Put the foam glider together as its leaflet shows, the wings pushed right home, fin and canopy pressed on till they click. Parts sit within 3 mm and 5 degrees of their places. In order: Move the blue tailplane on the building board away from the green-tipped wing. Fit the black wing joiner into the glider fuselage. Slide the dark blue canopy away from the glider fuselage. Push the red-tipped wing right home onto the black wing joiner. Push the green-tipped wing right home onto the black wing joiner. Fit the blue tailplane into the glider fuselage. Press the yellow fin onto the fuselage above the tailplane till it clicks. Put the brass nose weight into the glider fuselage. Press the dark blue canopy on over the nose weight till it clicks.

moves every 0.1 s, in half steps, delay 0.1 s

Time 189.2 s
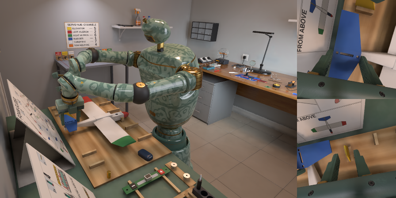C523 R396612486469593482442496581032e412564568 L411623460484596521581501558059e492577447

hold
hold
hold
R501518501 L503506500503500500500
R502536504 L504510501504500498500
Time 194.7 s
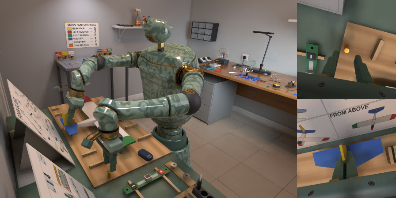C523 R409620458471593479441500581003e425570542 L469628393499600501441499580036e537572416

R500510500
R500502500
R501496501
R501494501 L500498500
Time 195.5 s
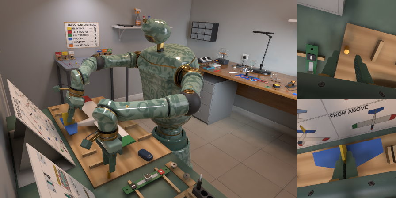C523 R409619458472594479441500581003e425569542 L468628393500600501441499580036e537572416

R500502500 L497528497501502499500
L497532497
L499526499
L499512501
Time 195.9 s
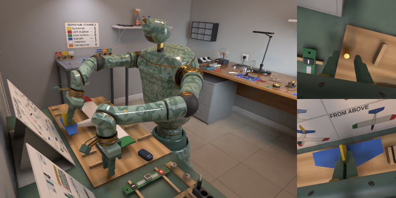C523 R409620458472594479441500581003e425570542 L468634392500600502441499581036e535575417

L500504503
L501500501
hold
hold
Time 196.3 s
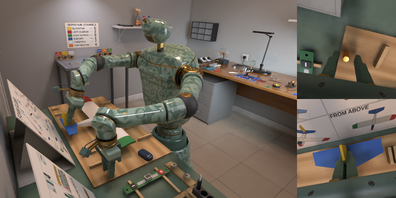C523 R409620458472594479441500581003e425570542 L468635392500600501441499581036e535575417

hold
hold
L500498503
hold
L501498501
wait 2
R501498501500502500521 L501498501500500500464
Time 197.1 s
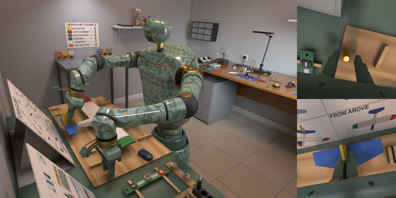C523 R409620458472594479441500581003e425570542 L468635393500600501441499581036e536575417

hold
R501498501500500500500
hold
hold
hold
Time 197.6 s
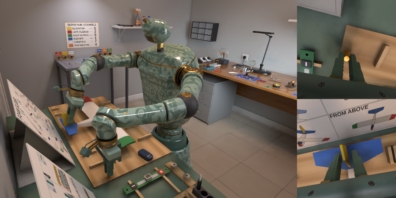C523 R409620458472594479442500581024e425569542 L468635393500600501441499581013e536575417

R501486501 L499490507
R501460501 L500472518
R501434501 L498458541e511470496
R501418501 L496456571
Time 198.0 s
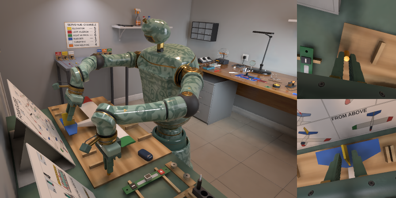C523 R409614458472594479442500581024e425568542 L467631395500600501441499581013e536574417

R499418510 L494460591500500500500
R496426523 L493462601
R494448549e476460545 L494464604
R494476580 L492470605
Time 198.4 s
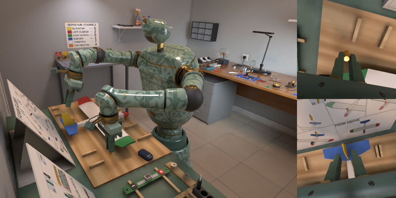C523 R408597463471594479442500581024e424557546 L466622417500600500441500581013e539566416

R491492601 L490478608
R488500610 L491488610
R490504608 L491494610
R491510610 L491498610
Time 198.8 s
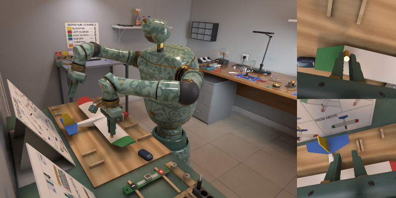C523 R406596482471593479441500581024e415554563 L464619437500600501441500581013e535563418

R492516605 L491498610501500501500
R492522597 L492498608
R493524577 L494498609
R496520555 L492498608
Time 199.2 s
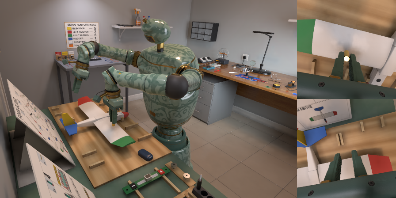C523 R404600503471593479442500581024e410556584 L462619460500600501441500581013e526559422

R499514534 L492498608
L492500608
L492500602501502501500
L494498591
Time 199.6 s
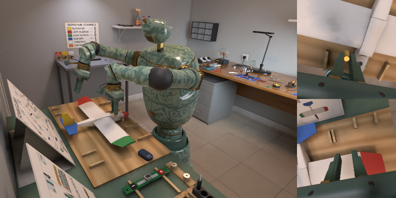C523 R404603509472594479442500581024e409558592 L461619486500600501442500581013e509554433

L496504568
L498516541
L500518518
L500510506
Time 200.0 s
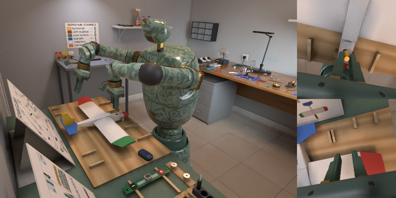C523 R404603509472594479442500581024e409558592 L460621496500600501442499581013e503553438

hold
L500498500
hold
L503502500
L508508499
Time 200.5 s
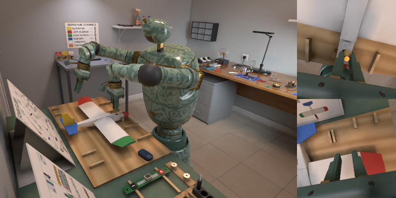C523 R404603509472594479442500581024e409558592 L460622496500600501442499581013e502554438

L510514498
L504518498e498520496
L501520499
L500518500
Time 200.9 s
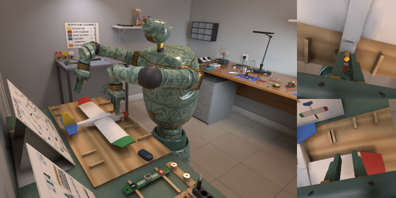C523 R404603509472594479442500581024e409558592 L461626496500600501442499581013e502558437

L501514501
hold
hold
hold
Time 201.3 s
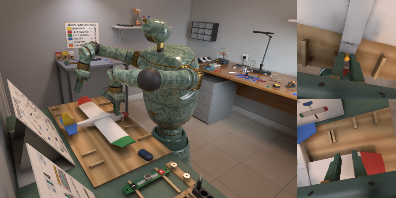C523 R404603509472594479442500581024e409558592 L461628496500600501442499581013e502559437

L501498501500500500540
L501498501499500499540
L500498500499500499535
L500500500500500500500
L503488497501502501500
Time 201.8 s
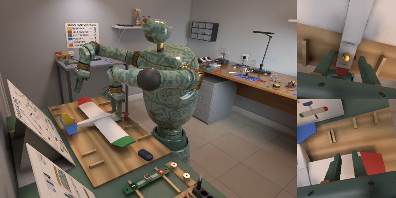C523 R404603509472594479442500581024e409558592 L461628496501600501442500581056e502559438

L508468491500504500500
L517462472500514500500
L531476447500530500500
L545490425500542500500
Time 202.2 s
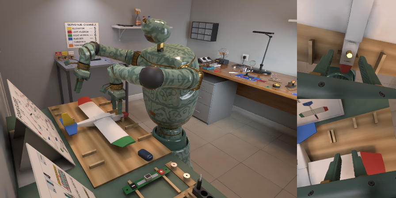C523 R404603509472594479442500581024e409558592 L463622492500600501449499586056e508556432

L550496413501548499500
L553498410500550497500e589532442
L554500409499552499500e592534450
L552500408499552499500e597532457
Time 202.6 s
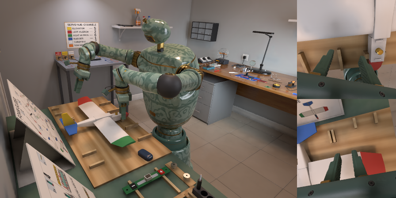C523 R404603509472594479442500581024e409558592 L472621476501600502477498597056e522561423

L554500406499552499500
L555500407499550499500
L554500409499550499500
L552500408499552499500
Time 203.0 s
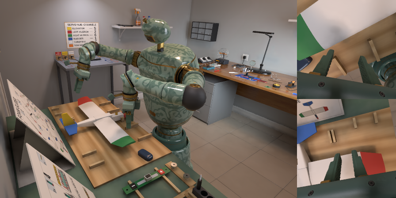C523 R404603509472594479442500581024e409558592 L485621454501600501520499598056e549568415

L554500406499552499500
L552500408499550499500
L551502412499548499500
L544512424499542499500
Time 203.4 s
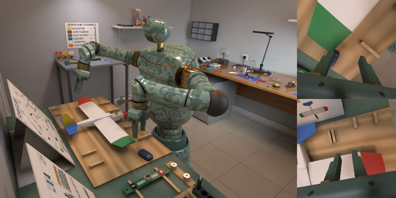C523 R404603509472594479442500581024e409558592 L495621436501600501551499586056e563571415

L532530446499530499500
L518542468499518499500
L508542485
L503528497500502500500
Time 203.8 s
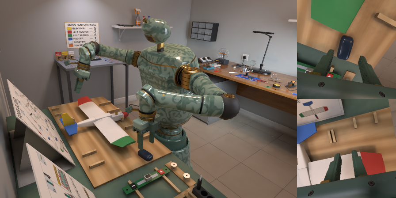C523 R404603509472594479442500581024e409558592 L502627424502600501570499572056e573575416

L501512501
hold
hold
L496514502499500501500
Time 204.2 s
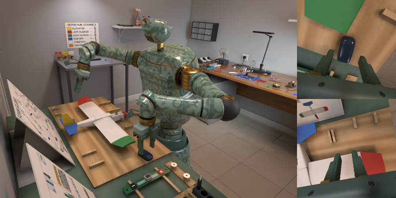C523 R404603509472594479442500581024e409558592 L502631423502600501570498571056e573576416

L492530503499500504500
L495534503
L497528503
L500516503
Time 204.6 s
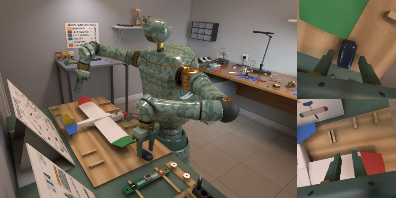C523 R404603509472594479442500581024e409558592 L501636424500600500570500571056e573578416

hold
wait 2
L500498500500500500460
L500498500500500500460
L500498500500500500460
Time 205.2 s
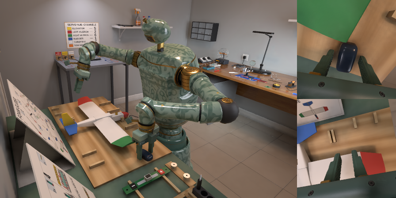C523 R404603509472594479442500581024e409558592 L500638424500600500570500571056e573579416

hold
hold
L501500501
L501500501500500500467
hold
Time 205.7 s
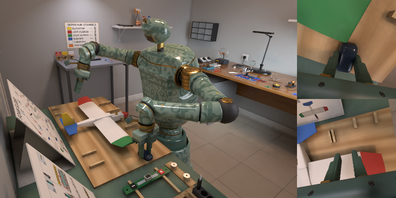C523 R404603509472594479442500581024e409558592 L500638424500600500570500571033e573579416

L500486500
L500462500
L501438501
L501422501
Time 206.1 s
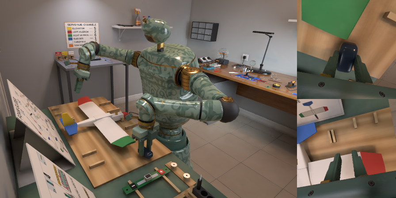C523 R404603509472594479442500581024e409558592 L500633424500600500570500571033e573577416

L496422510500494500500
L487432523500486500500
L473454546500476500500
L459478571501462499500
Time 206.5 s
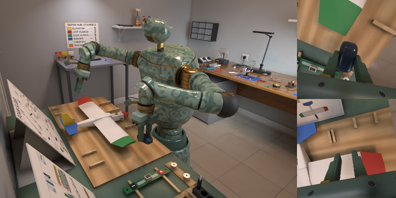C523 R404603509472594479442500581024e409558592 L499618427499600500565501576033e571572416

L450494587503452500500
L448500592501448501500
L449500594501448501500
L449500594501448501500
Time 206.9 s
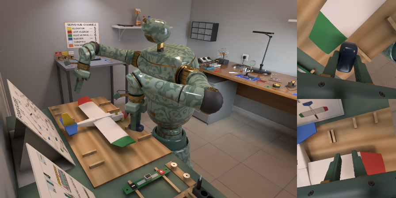C523 R404603509472594479442500581024e409558592 L488616445500600500535500594033e556568414

L446500594501448501500
L446498594501450501500
L448500592501450501500
L448502592501448501500
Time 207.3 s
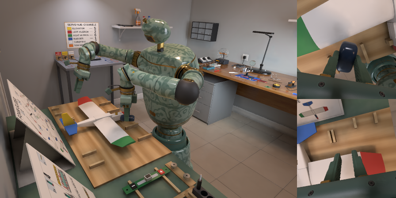C523 R404603509472594479442500581024e409558592 L477616465500600500498500600033e535562418

L448506592503448503500
L448508592503448503500
L449508588501452501500
L455510581501456501500
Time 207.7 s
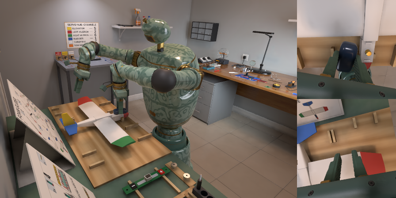C523 R404603509472594479442500581024e409558592 L464618487501600500457500590033e510554432

L467514562502466504500
L479520535502480504500
L490518515501492501500
L498510506
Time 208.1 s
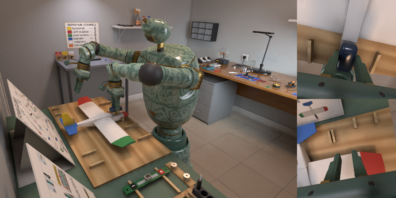C523 R404603509472594479442500581024e409558592 L460622496499600500442499582033e503553438

hold
hold
hold
L506508500
L510518498
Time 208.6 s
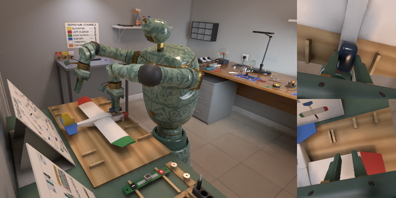C523 R404603509472594479442500581024e409558592 L459622496499600501442499582033e502554438

L507522498
L503524500
L501522501
L501518501
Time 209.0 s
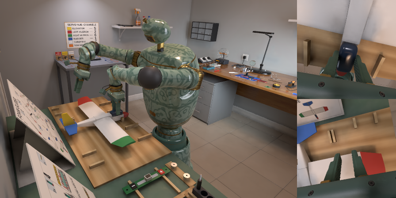C523 R404603509472594479442500581024e409558592 L460627496500600501442499582033e502557438

L501520501
L501526501
hold
hold
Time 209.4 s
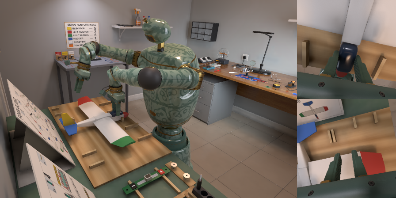C523 R404602509471594479442500581024e409558592 L460628496500600500442499582033e502558438

R497500500 L501518501
L501508501
L501500501
L501494501
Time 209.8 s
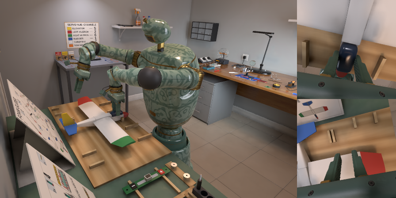C523 R404603509472594479442500581024e409558592 L460628496499600500442499582033e502557438

hold
L500494500
L500496500
hold
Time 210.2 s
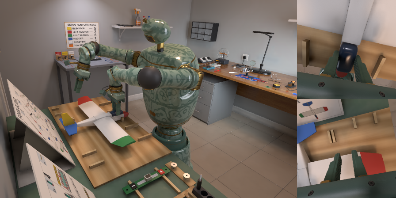C523 R403602509472594479442500581024e409558592 L460627496500600501442499582033e502557438

hold
L501502499
L501504499
L500504500
hold
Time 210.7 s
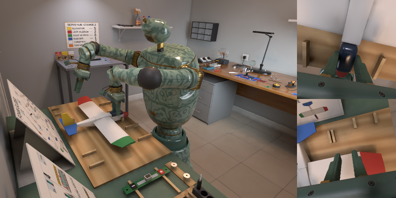C523 R403602509472594479442500581024e409558592 L460628496499600501442499582033e502557437

hold
hold
L501500501500500500521
hold
